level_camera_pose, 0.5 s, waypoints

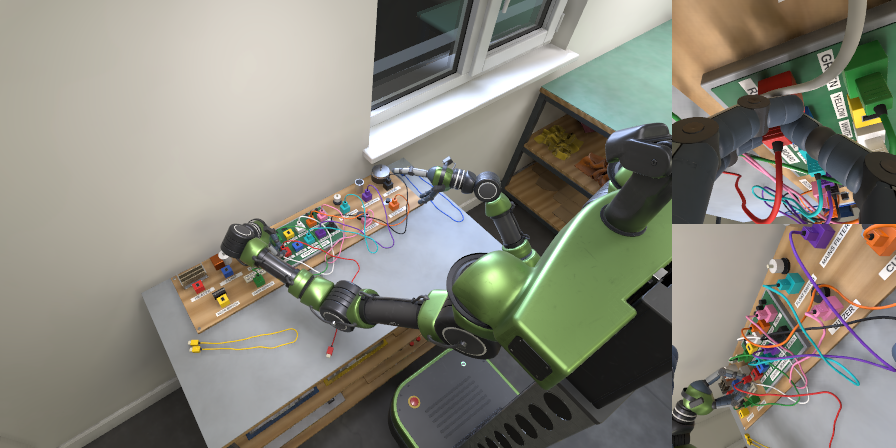R 217 969 891, -69 63 36, 64 76 -11, 126, tips 0 -75 146, 12 74 146, -12 74 146. L -205 1119 761, 41 90 17, -14 -12 98, 0, tips 0 7 143, 12 2 142, -12 -18 148. Base. Camera 1995, -1 79 61, 100 2 0
R554742473431563536564576489126t500500500i500500500m500500500 L449780440541590517486488598000t500500500i500500500m500500500 B500500500

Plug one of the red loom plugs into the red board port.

L450780442t500486493i500503499m500519492
